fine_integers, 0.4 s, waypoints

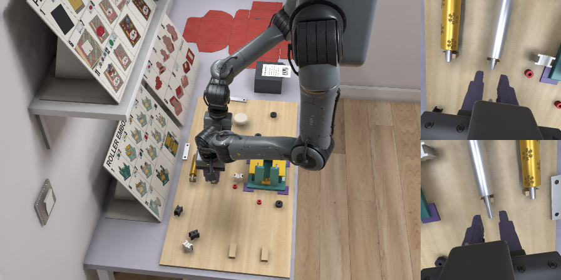R 324 -88 66, 0 14 -99, 100 -1 0, 26. L 322 73 68, 0 -14 -99, -100 0 0, 24. Base. Camera 108 1310 1498, 12 -70 -71, -99 -14 -3
32356,-8814,6608,-21555,-21416,-1491,2639,32225,7301,6789,21528,-21444,1484,2420,0,0,0

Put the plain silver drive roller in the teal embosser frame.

32198,-9081,3419,-21459,-21507,-1483,2679,32175,7317,3564,21509,-21467,1480,2419,-9,12,0
